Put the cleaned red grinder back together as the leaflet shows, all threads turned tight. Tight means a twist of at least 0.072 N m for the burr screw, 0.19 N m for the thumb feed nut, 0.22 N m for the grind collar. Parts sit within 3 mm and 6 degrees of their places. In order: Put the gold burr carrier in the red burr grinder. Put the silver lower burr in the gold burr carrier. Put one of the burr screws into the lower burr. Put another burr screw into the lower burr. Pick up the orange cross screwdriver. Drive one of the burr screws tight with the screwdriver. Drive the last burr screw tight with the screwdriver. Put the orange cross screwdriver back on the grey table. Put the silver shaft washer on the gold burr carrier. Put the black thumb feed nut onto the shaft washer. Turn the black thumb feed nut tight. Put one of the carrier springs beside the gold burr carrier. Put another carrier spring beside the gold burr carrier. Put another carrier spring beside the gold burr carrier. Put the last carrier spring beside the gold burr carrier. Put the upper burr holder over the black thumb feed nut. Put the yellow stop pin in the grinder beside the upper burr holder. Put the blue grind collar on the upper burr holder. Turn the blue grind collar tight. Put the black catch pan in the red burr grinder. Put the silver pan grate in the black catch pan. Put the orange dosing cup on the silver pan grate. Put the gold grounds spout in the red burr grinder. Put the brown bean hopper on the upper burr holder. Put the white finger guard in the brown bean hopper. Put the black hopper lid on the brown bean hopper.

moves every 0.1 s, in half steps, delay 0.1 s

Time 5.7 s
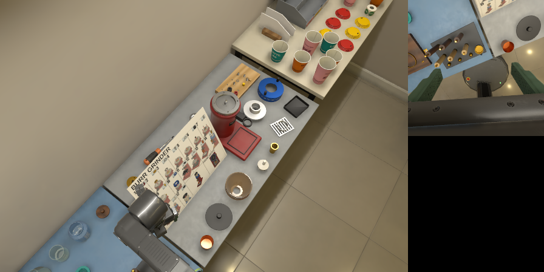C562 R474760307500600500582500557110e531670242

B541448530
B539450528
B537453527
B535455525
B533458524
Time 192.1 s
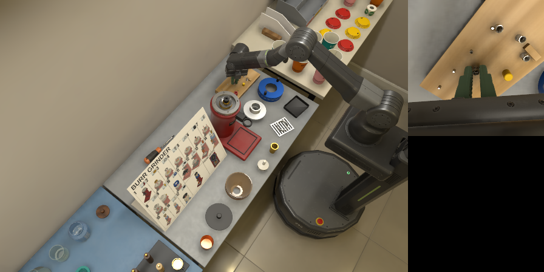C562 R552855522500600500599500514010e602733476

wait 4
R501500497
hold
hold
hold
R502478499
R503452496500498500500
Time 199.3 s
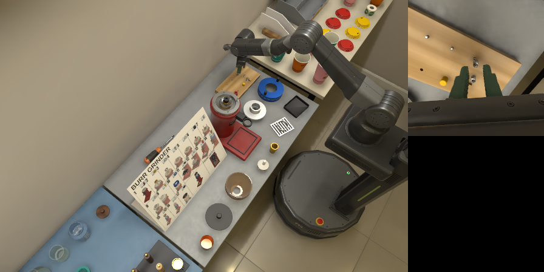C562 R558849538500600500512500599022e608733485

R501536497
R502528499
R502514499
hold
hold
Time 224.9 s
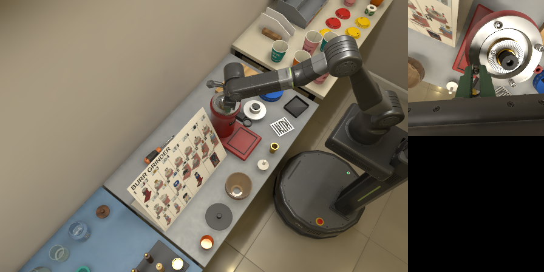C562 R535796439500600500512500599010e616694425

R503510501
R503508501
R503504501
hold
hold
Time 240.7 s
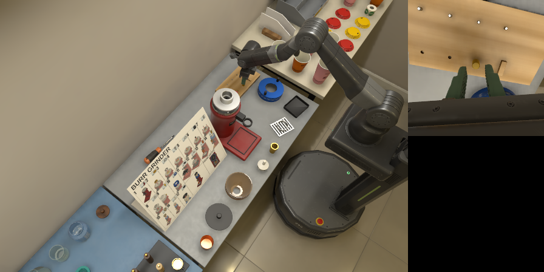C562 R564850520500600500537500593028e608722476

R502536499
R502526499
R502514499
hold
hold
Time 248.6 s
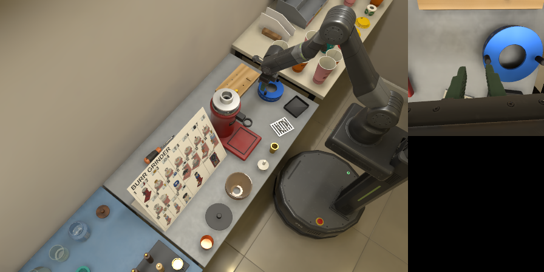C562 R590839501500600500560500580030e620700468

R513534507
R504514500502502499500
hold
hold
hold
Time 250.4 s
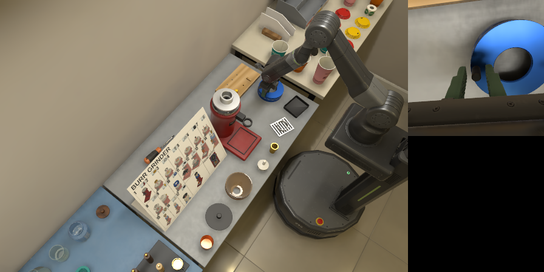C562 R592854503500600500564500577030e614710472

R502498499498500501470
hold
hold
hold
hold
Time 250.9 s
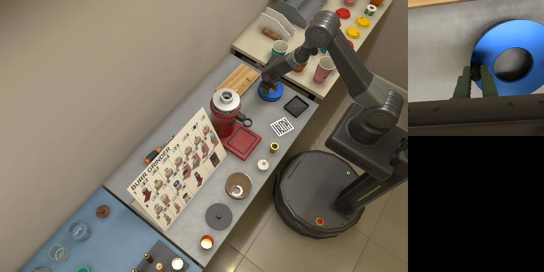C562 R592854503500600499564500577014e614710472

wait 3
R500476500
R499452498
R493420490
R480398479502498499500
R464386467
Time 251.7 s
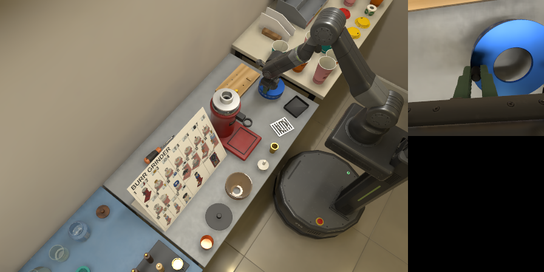C562 R591842502500600499564501577014e620699467

R454386456
R446390449
R442392445
R438396442500498500500
R437398440
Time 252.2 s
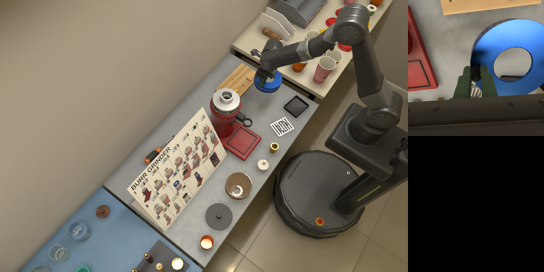C562 R575810488500600499563500577014e629686451

R434400440501498502500
R434402440
R433406438500498500500
R430408435
R428412432500498500500
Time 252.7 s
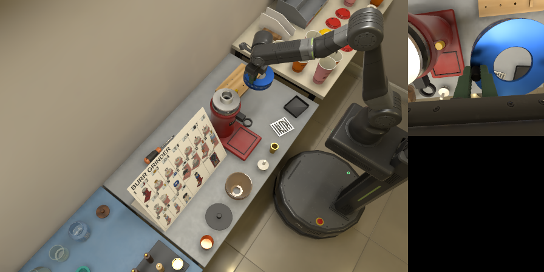C562 R559787473500600499563501578014e632681440

R427416430
R423424427500498500500
R418436426
R413460419500498500500
R414490418
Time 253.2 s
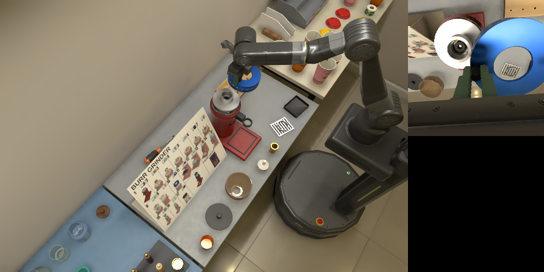C562 R535767451500600499561501579014e623687431

R434534435501498502500
R458564459501498502500
R482564482
R495546496
R503522501
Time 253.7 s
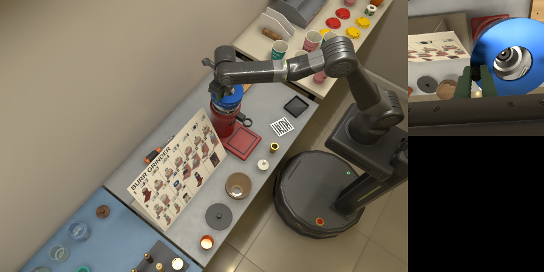C562 R524780440499600499561501580014e613697426

R505506502
hold
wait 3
R505496502502500499500
hold
hold
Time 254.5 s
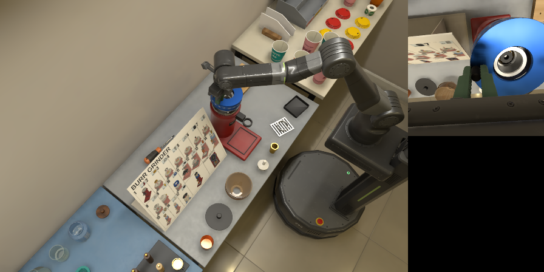C562 R524782440499600499561501580014e613697426

hold
R504498503501502497500
R504502503502504495500
R503506501502504495500
R504506500
R504506500
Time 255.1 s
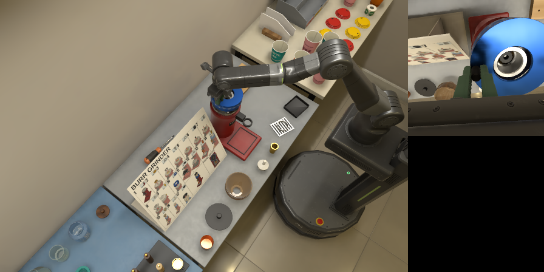C562 R524784440502600499562499578014e611699426

R505506502
R503508501
R503508501
R503506501
R503506501
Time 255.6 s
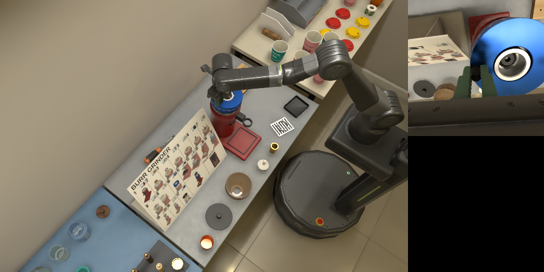C562 R524787441502600499562499578014e610699426

R503506501
R504508500
R504506500
R504506500
R503506501
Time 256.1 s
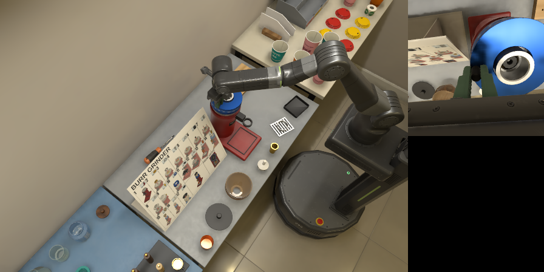C562 R524790440502600499562499578014e610700426

R503508501
R504506503
R504502503
hold
hold
R504500500500502500510
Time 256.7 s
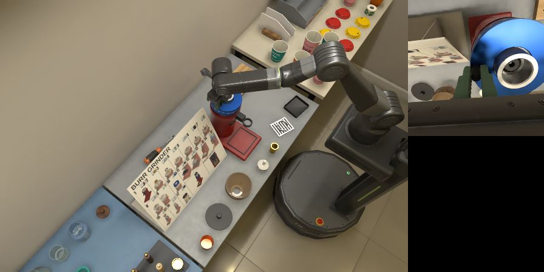C562 R524791440502600499562499578014e609701426

hold
hold
hold
R503500501
hold
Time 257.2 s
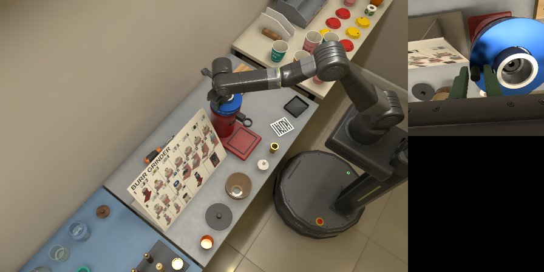C562 R524792441502600499563499578024e609701426

R508498498
R516496492
R520496487
R521498484
R519500488
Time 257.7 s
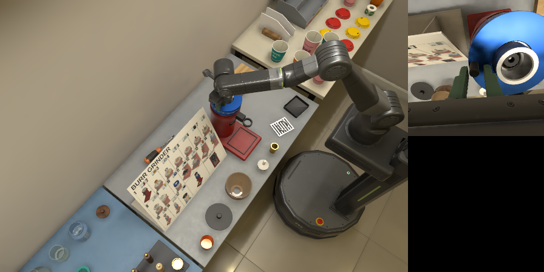C562 R527792439502600499563499578024e612698425

R511498494
hold
hold
R503498501500498500476
hold
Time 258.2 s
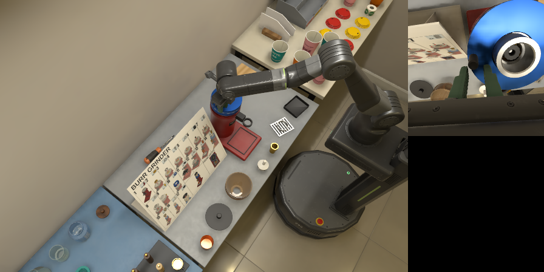C562 R529792438502600499562499578024e612697425

R502498499500500500500
hold
hold
hold
R497498504
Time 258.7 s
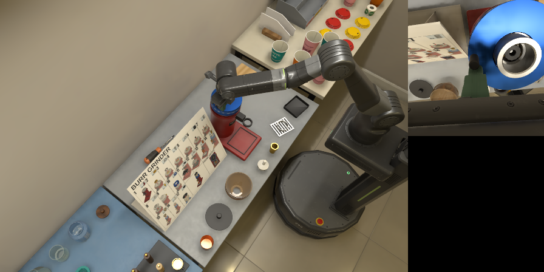C562 R528792437502600499563499578000e612698425

R486498507
R474498516
R463500528
R462500540
R469500548
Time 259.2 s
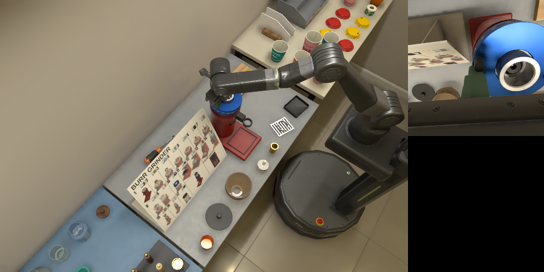C562 R520792444503600499563499578000e606704428

R479498554
R490496559
R504498559
R515498558
R526498554
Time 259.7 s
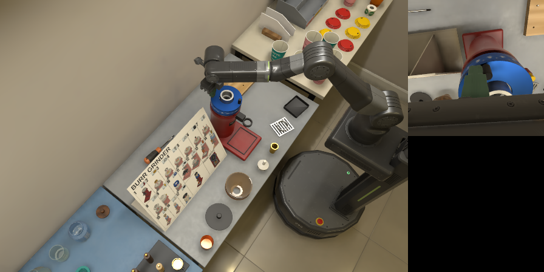C562 R519792458503600499563499578000e604708435

R535496549
R543496543
R552498534
R558498524
R561498513
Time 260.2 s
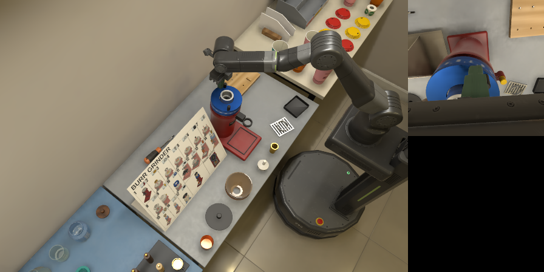C562 R531792469502600499563499578000e611700440

R561498500
R561498486
R558498477
R553498468
R544498459
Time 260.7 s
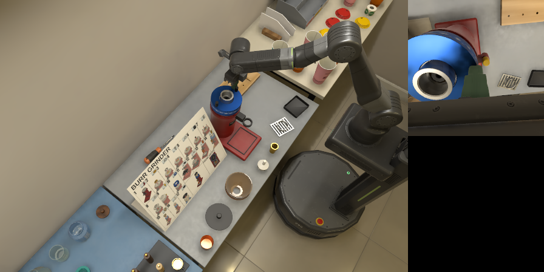C562 R545792464502600499563499578000e621690437

R536498452
R526498446
R514498441
R501498441
R490498442
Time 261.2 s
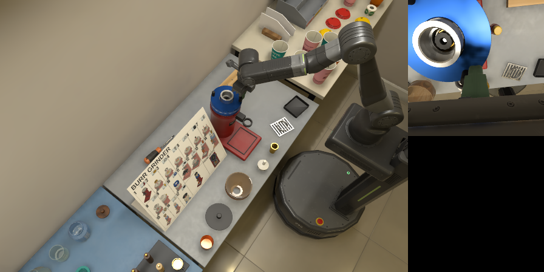C562 R549792450502600500563499578000e625685431

R478498446
R470498450
R461498460
R454498468
R449498480
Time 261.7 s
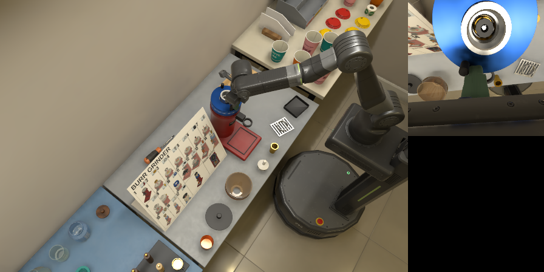C562 R540792438503600499563499578000e620690425

R445498490
R445498502
R446498513
R449498524
R455498535
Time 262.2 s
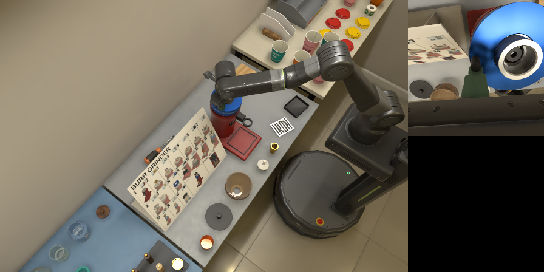C562 R525792439503600499563499578000e609701425

R462500545
R472500551
R484498547
R495498541
R502498526
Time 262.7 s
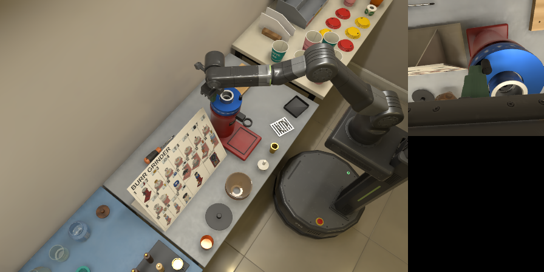C562 R518792450503600499563499578000e604708431

hold
hold
R503496501
hold
R502498508
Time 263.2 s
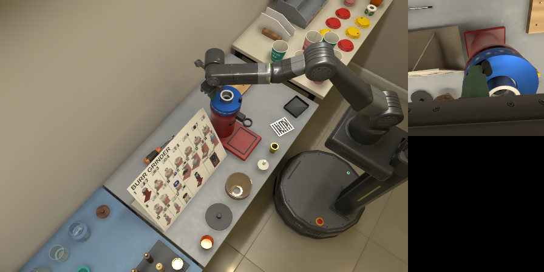C562 R518792452502600499563499578000e604708432

R503498519
R506498533
R513498545
R522498551
R535498549
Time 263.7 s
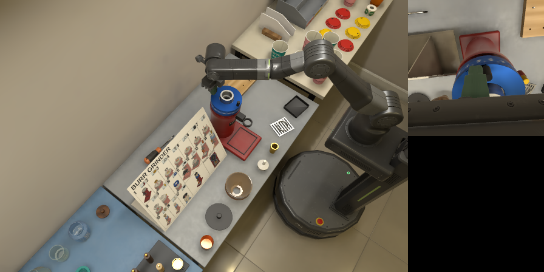C562 R521792462502600499563499578000e604707437

R545498542
R552498534
R557498522
R560498511
R560498498
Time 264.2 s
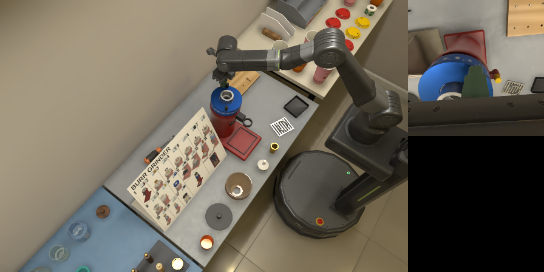C562 R533792469502600499563499578000e613698440

R559498487
R556498477
R553498468
R544498459
R536498452
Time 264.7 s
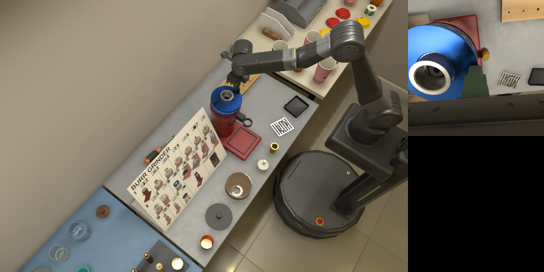C562 R546792462502600499563499578000e622688436

R525498449
R516498444
R503498442
R493498443
R481498447
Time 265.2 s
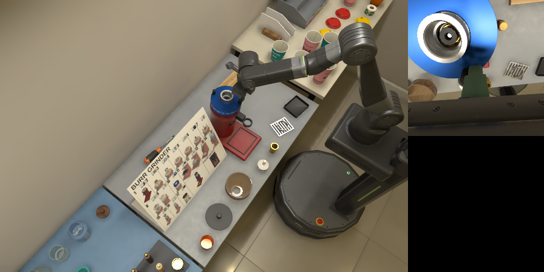C562 R548792446502600500563499578000e625686429

R472498451
R463498459
R456498467
R458498479
R466498491
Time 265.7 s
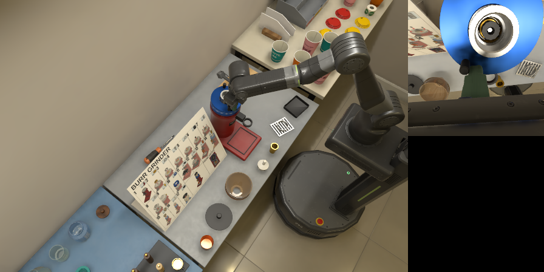C562 R537792437503600499563499578000e618691425

R478498498
R491498500
hold
R503498501
hold
R501498502
R496498502
